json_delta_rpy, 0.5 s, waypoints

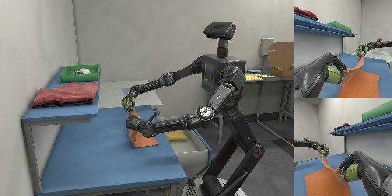R 597 -88 964, -12 79 -60, 72 48 49, 2, tips 14 38 125, 21 55 126, 3 56 125, -13 50 122, -28 51 109. L 597 163 963, -13 -77 -62, -71 51 -48, 1, tips 14 -42 123, 21 -58 125, 4 -58 125, -13 -52 121, -28 -54 109. Base. Camera 725 1529 1574, -13 -94 -31, -99 15 -1

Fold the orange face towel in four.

{"right": {"position": {"x": -36.1, "y": -3.3, "z": -13.8}, "rotation": {"roll": -6.5, "pitch": -6.5, "yaw": 7.4}, "grip": 0.00, "thumb": {"thumb_x": 1.0, "thumb_y": 2.2, "thumb_z": -0.8}, "index": {"index_x": -0.2, "index_y": -1.8, "index_z": -0.6}, "middle": {"middle_x": 0.0, "middle_y": -0.2, "middle_z": -0.1}, "ring": {"ring_x": 0.0, "ring_y": -0.1, "ring_z": 0.0}, "little": {"little_x": 0.1, "little_y": 0.0, "little_z": 0.0}}, "left": {"position": {"x": -36.9, "y": -1.4, "z": -12.9}, "rotation": {"roll": 8.7, "pitch": -5.3, "yaw": -8.3}, "grip": 0.00, "thumb": {"thumb_x": 2.8, "thumb_y": -9.7, "thumb_z": -3.6}, "index": {"index_x": -0.8, "index_y": 9.3, "index_z": -3.4}, "middle": {"middle_x": 0.1, "middle_y": 3.5, "middle_z": -1.5}, "ring": {"ring_x": 0.0, "ring_y": 0.1, "ring_z": 0.0}}, "base": {"forward": -0.1, "left": 0.0, "turn_left": 0.0}}
